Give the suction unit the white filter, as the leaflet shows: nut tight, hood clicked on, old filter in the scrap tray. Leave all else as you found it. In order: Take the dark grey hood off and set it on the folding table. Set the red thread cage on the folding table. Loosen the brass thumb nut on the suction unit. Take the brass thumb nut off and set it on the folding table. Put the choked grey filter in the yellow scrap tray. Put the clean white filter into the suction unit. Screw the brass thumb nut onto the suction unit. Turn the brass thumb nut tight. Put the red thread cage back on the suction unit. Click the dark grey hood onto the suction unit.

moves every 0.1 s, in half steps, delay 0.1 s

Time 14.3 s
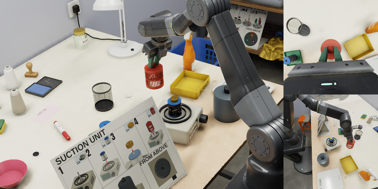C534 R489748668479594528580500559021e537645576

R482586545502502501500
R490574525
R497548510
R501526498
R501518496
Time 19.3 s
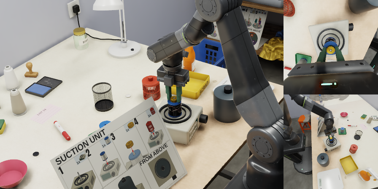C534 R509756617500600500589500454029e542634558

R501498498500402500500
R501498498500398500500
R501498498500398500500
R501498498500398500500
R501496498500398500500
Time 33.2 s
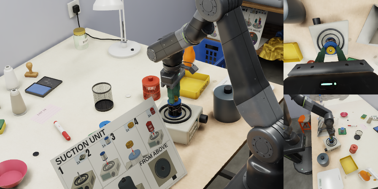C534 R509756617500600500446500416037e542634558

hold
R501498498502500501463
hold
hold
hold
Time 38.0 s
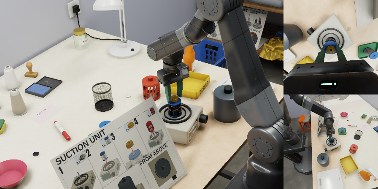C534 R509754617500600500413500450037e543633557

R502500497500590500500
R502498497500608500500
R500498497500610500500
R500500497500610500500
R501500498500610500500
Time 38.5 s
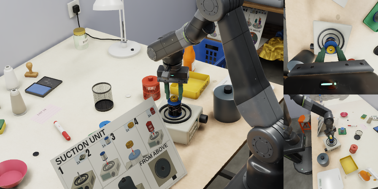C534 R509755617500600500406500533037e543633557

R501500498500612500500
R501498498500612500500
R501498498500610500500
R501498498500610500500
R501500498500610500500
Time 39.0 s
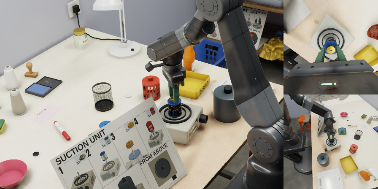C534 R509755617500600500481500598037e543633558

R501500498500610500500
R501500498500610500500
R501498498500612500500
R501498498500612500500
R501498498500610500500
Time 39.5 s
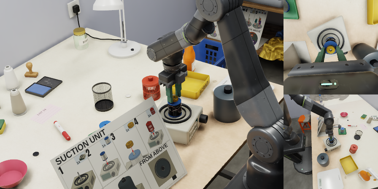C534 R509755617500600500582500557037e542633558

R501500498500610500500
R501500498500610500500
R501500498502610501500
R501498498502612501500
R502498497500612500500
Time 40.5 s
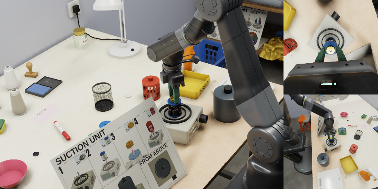C534 R509755617500600500521500402037e542633558

R501498498502612501500
R501498498500600500500
R501500498500560500500
R501500498500520500500
hold
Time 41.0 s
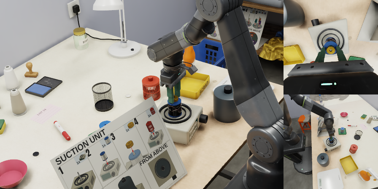C534 R509755617500600500445500417037e542633558

R501498498500500500463
hold
hold
hold
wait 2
R501498498500488500500
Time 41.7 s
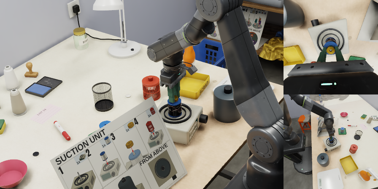C534 R509755617500600500445500417028e542633558

R501498498500448500500
R501498498500410500500
R501498498500394500500
R500496497500390500500
R500496497500388500500
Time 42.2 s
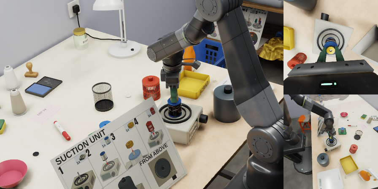C534 R509755617500600500498500400028e542633558

R501496498500388500500
R501496498500390500500
R501496498500390500500
R501496496500390500500
R501496496500388500500
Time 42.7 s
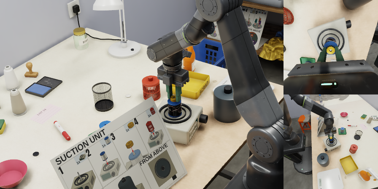C534 R509755617500600500585500448027e542633558

R501496496500388500500
R502496497500390500500
R502494497500390500500
R502494497500390500500
R502494497500390500500
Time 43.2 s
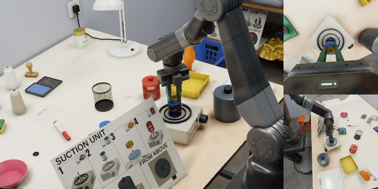C534 R509755617500600500588500547027e543633558

R502494497500388500500
R502494497500388500500
R502494497500390500500
R502494497500390500500
R502494497500390500500
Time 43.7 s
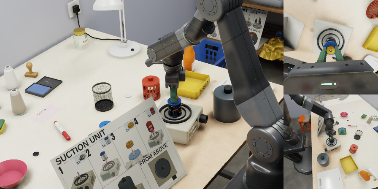C534 R509755617499600500504500600027e543633558

R502492497500388500500
R502492497500388500500
R502492497500390500500
R501492498500390500500
R501492498500390500500
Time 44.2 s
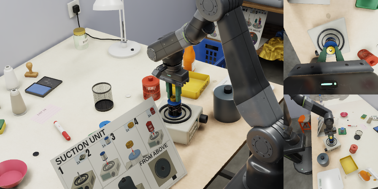C534 R509755617500600500416500554027e543633558

R501492498500388500500
R501492498500388500500
R501492498502400501500
R501492498502440501500
R501492498500480500500
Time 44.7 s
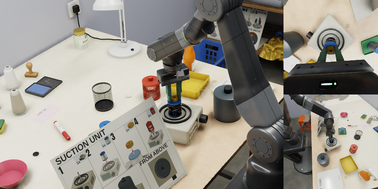C534 R509755617500600500410500457027e543633558

hold
hold
R501492498500500500510
hold
hold
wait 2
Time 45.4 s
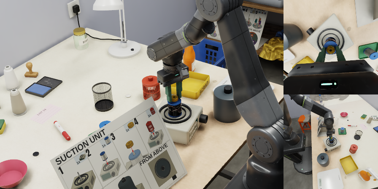C534 R509754617500600500414500449037e543633558

hold
R501500498500510500500
R501500498500550500500
R502500497500590500500
R502500497500606500500
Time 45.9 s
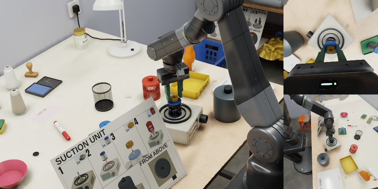C534 R509754617500600500404500472037e543633558

R501498498500608500500
R501498498500608500500
R501500498500608500500
R501500498500608500500
R501500498500608500500
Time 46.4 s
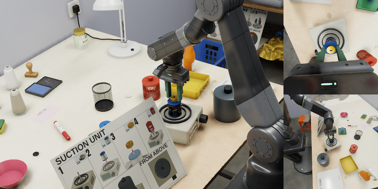C534 R509755617500600500426500567037e543633558

R500498497500608500500
R500498497500608500500
R501498498500608500500
R501500498500608500500
R501500498500610500500
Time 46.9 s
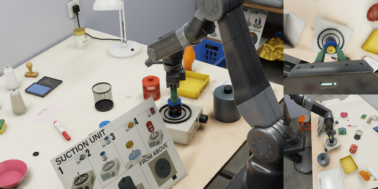C534 R509755617500600500518500598037e543633557

R501500498500610500500
R501498498500608500500
R501498498500608500500
R501498498500608500500
R501500498500608500500
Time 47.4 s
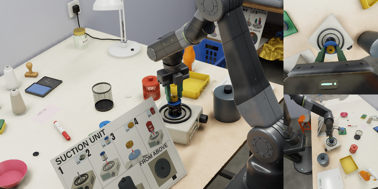C534 R509755617500600500593500536037e543633558

R501500498500608500500
R501500498500608500500
R501498498500608500500
R501498498502608501500
R501500498502610501500
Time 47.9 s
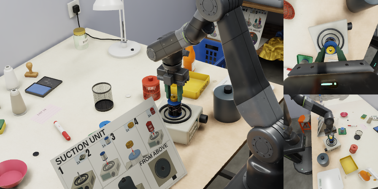C534 R509755617500600500580499439037e542633558

R501500498500598500500
R501498498500558500500
R501498498500520500500
hold
R500500497500500500463
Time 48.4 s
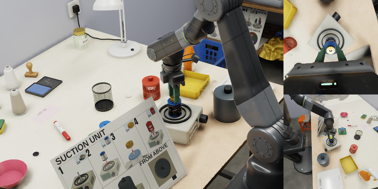C534 R509755617500600500534500406037e542633558

hold
R501498498
hold
hold
hold
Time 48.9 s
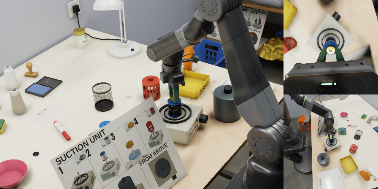C534 R509755617500600500534500406029e542633558

R502498497502490501500
R502498497502450501500
R502498497500412500500
R501496498498396499500
R501496496500394500500
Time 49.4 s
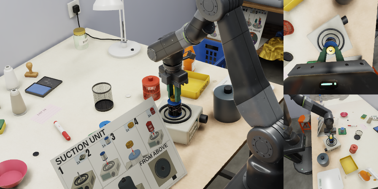C534 R509755617500600500571500430027e543633558

R501496496500394500500
R502496497498394499500
R502496497498392499500
R502496497500392500500
R502494497500394500500
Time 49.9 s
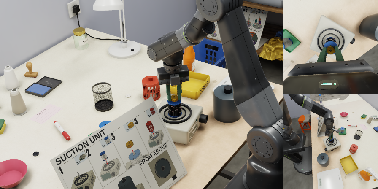C534 R509755617499600500597501522027e543633558

R502494497501394498500
R502494497501394498500
R502494497501394498500
R502494497501394498500
R502494497501394498500
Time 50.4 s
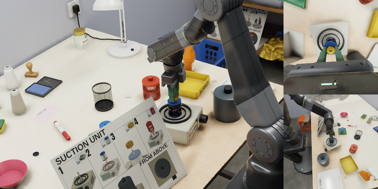C534 R509755617499600500534500594027e543633558

R502492497501392498500
R502492497501392498500
R502492497500394500500
R502492497500394500500
R502492497500394500500
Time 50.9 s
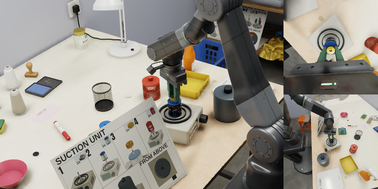C534 R509755617500600499439500580027e543633558

R501492498500404500500
R501496498500442500500
R501498498500480500500
hold
hold
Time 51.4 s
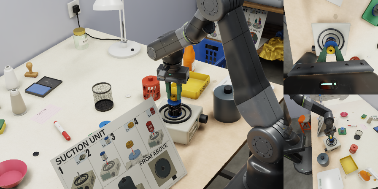C534 R509754617500600499406500535027e543633557

R501484498
R497468500502502501500
R482462506502512501500
R463470517500524500500
R443496526498530499500
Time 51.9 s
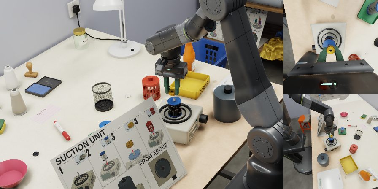C534 R506748618499600500409499541027e544632555

R431520532500534500500
R430536533500534500500
R434540532502534501500
R436542528502534501500
R440544527502534501500
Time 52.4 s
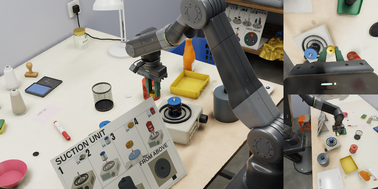C534 R488755627500600500426500567027e532641564

R440548527500534500500
R443548526500534500500
R444550525502534501500
R447552524502534501500
R451556522502534501500
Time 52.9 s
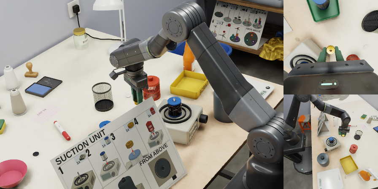C534 R472769634501600500452500587027e518655572

R455558521502534501500
R465560515502532501500
R476560511500530500500
R489548504499518502500
R497532500
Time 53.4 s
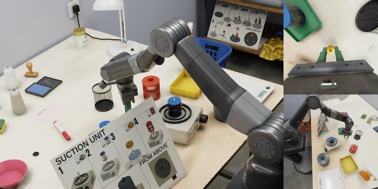C534 R462786638501600500479500598027e508671579

R503520500502500501500
R503516500
R501508498
hold
hold
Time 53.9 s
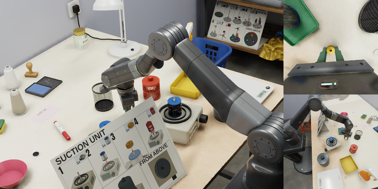C534 R462790638500600500480500598027e506674580

R501498498500500500515
hold
hold
hold
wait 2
R501488498500500500534
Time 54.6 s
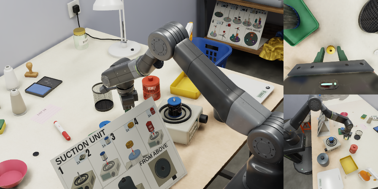C534 R462790638500600500480500598042e506674580

R501470498
R508450496503508502500
R517434491505522507500
R530426485505530509500
R543430481507532511500
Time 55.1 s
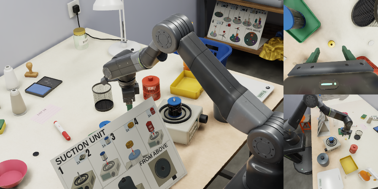C534 R464779637497600502490497599076e510666577

R552438477507532511500
R554444474506534512500
R555448473504534511500
R557450471504532511500
R558452472504532511500
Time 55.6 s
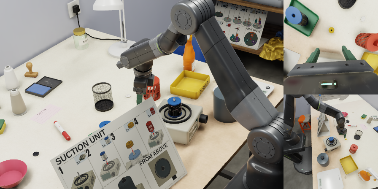C534 R478763631488599510522493597076e525647568

R560454473504534511500
R561456472503534512500
R561460469503532512500
R562464470503532512500
R562470470502532514500
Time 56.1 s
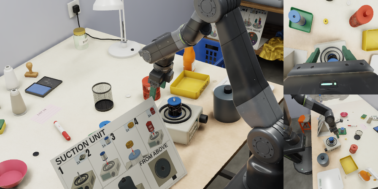C534 R495752624481596518552494585076e541633556

R561486472502532514500
R553510476502532514500
R538538482502524510500
R517560491502510504500
R502566497
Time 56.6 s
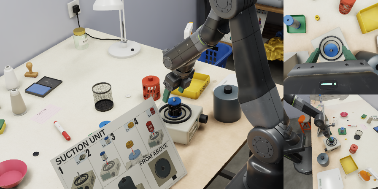C534 R508756618475593526572500569076e548629551

R500556500
R501534498
R501512498
hold
hold
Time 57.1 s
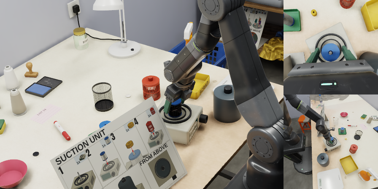C534 R508765618476594526572500569076e544632557

R501498498500500500460
R501500498500500500460
R501500498500500500460
hold
R501498498500500500460
R501498498500500500460
R500498500500500500490
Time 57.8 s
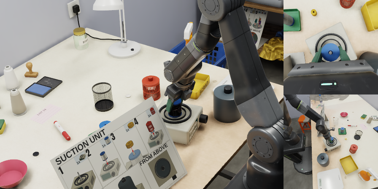C534 R508765618476594526572500569051e544632557

R500498500500500500490
R501486498500500500490
R501464498
R501442498
R501426498
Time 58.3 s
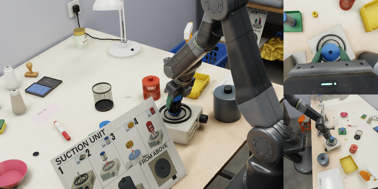C534 R508758618476594526572500569051e548630552

R501420498
R501418498
R505428517500504500500
R515444548500510500500
R523472577500516500500
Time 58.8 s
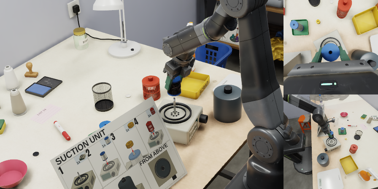C534 R509738623477594526575500567051e557625544

R529498592500518500500
R529516598502518501500
R529526598502518501500
R529530595501518498500
R530534593501516498500
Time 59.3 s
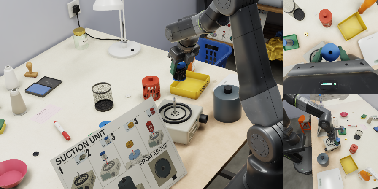C534 R516742646480594529584501555051e553630558

R529538592503514500500
R527540591502512501500
R527542588502512501500
R528546587501512498500
R525552584501510498500
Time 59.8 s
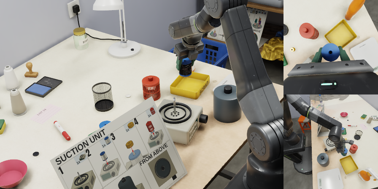C534 R523753672484594531590501544051e550642578

R523558580502510501500
R520560562502508501500
R514556540
R505538519503502500500
R501516506
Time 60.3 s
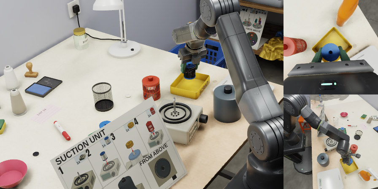C534 R528769689486594532593500538051e548657596

hold
hold
hold
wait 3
R501518496
R501538496
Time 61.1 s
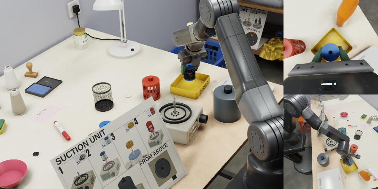C534 R528770689487593533593500537051e547658597

R501548498
R500544500
R501534498
R500522497
R501510496
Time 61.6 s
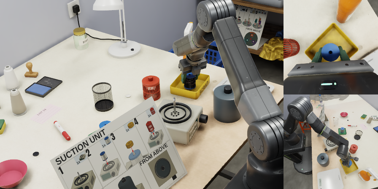C534 R528782689487593533593500537051e546664601

hold
hold
R501498498500500500519
hold
hold
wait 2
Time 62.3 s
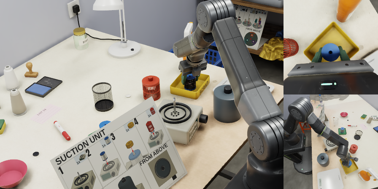C534 R528783689487593533593500537061e546665602

hold
R500496497500500500506
R500482497
R498464499
R500446497
